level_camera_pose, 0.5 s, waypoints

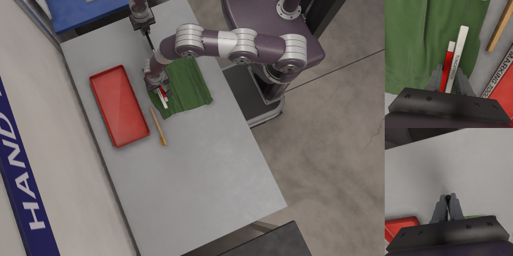R -220 1390 745, -1 100 0, 92 1 38, 12. L -160 1447 503, 1 100 0, -90 0 -43, 32. Base. Camera 1462, -1 98 22, 100 1 0
R445847436499600500592501538012 L460862376501600500410500457032 B500500500

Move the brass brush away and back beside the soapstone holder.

R445847436499600500592501538007 L460862376500600500410500457022
